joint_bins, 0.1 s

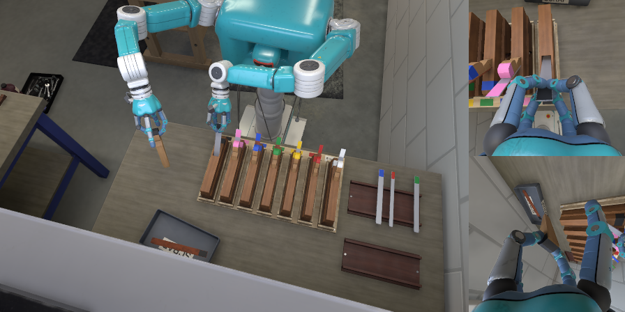R joints 105 59 -74 73 102 -71 -80, 631 -216 292, 47 29 -83, -50 87 1, 15, tips 0 -15 122, 75 0 122, 0 14 121, -76 0 122. L joints 111 14 -83 87 -111 88 54, 488 -72 148, 62 8 -78, 59 -71 39, 1, tips 0 8 118, 9 0 119, 0 -7 118, -6 0 118. Torso joints 391. Base. Camera 987 232 1126, -38 -20 -90, -33 94 -7

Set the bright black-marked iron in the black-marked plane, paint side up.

128 128 128 128 128 128 128 1 128 128 128 128 128 128 128 128 128 128 128 128 128 128 128 128 128 128 128 0 128 141 137 144 128 142 128 112 142 112 128 142 128 128 128 128
